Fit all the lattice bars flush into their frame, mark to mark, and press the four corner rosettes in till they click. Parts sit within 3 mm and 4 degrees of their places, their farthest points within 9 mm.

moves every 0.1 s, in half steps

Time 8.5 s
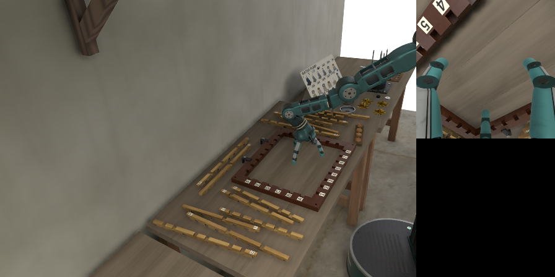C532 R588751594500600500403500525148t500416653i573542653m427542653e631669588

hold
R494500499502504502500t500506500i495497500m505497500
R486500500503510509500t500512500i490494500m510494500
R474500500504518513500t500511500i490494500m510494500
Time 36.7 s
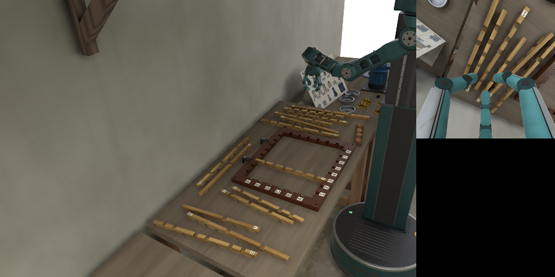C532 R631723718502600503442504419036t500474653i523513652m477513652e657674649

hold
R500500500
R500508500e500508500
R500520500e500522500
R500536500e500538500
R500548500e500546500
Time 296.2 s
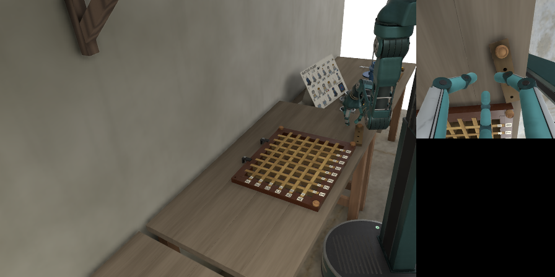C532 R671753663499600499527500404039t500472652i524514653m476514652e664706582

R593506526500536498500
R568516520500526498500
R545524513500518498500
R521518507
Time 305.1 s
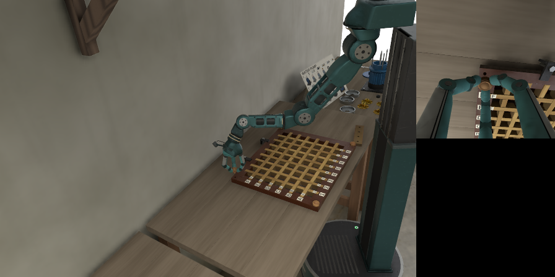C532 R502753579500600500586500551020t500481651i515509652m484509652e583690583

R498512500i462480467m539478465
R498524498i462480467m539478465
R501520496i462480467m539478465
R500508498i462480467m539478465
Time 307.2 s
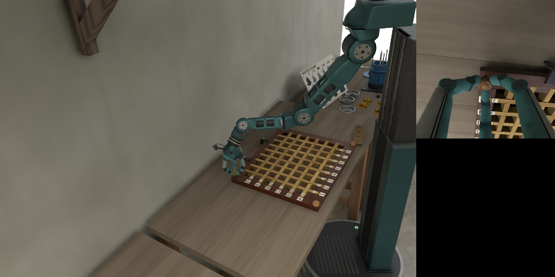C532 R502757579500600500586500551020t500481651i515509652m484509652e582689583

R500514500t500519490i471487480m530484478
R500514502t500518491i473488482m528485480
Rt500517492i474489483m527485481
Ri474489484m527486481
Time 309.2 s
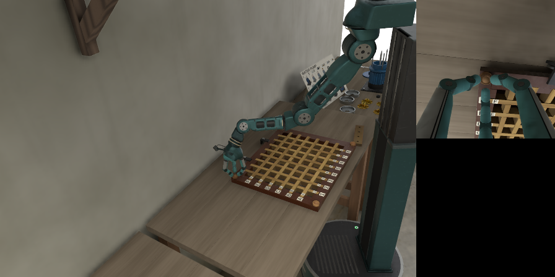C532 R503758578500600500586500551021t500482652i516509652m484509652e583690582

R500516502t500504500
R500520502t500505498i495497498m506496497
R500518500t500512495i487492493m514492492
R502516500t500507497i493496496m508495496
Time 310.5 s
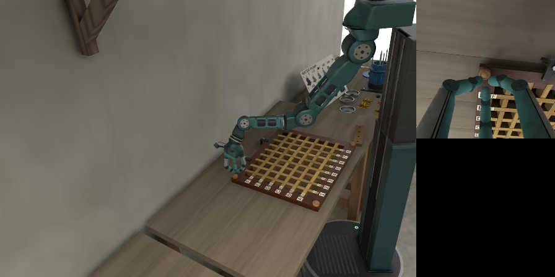C532 R504754578500600500586500551013t500485651i513508651m488507651e586692582

R557418499t500482500i516509501m484509501
R567410500t500484500i515509500m485509500
R567414500i509505500m490506500
R561424499t500495500i505503500
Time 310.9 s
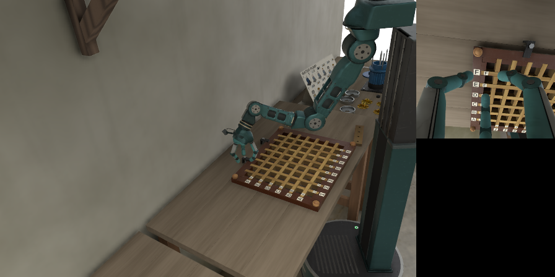C532 R517735578499600500586501551056t500464652i531518652m469518652e595697582

R551442500
R536458499
R520478501
hold
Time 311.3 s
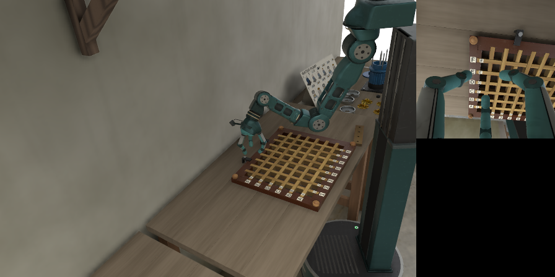C532 R525726578499600500586501551059t500462652i533519652m467519652e599699582

R500498500
hold
hold
hold
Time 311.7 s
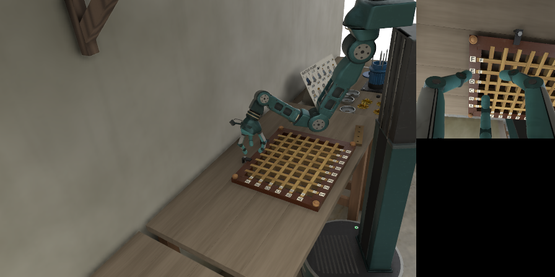C532 R525725578500600500586500551060t500462652i533519652m467519652e598699582

hold
hold
hold
hold
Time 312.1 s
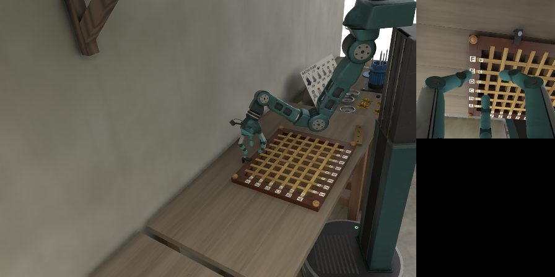C532 R525725578500600500586500551060t500462652i533519652m467519652e598699582

hold
hold
hold
hold
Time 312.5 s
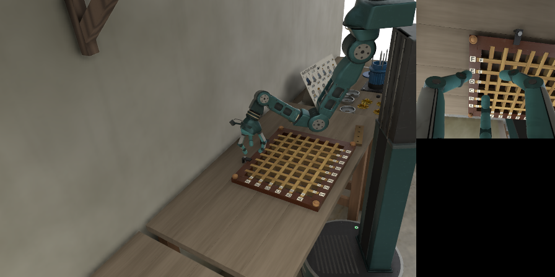C532 R525725578500600500586500551060t500462652i533519652m467519652e598699582

done
